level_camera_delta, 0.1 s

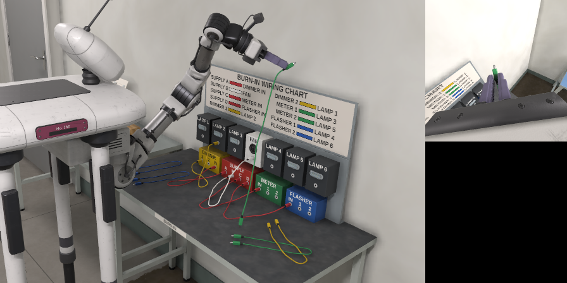R 218 272 1398, 90 44 2, 2 0 -100, 10. Camera 922, 1 35 94, 100 -4 0

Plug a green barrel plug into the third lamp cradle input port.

R500500500500500500490
